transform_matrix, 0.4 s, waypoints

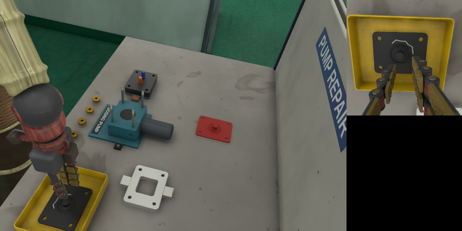R 370 -456 92, 1 0 -100, 29 96 0, 28. Camera 524 -852 737, 16 69 -71, 99 -13 10
matrix: -0.958 0.285 0.007 0.370 0.285 0.958 -0.001 -0.456 -0.007 0.001 -1.000 0.092; gripper: 0.028

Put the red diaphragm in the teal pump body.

matrix: -0.995 -0.097 0.001 0.497 -0.097 0.995 0.003 -0.388 -0.001 0.003 -1.000 0.108; gripper: 0.032
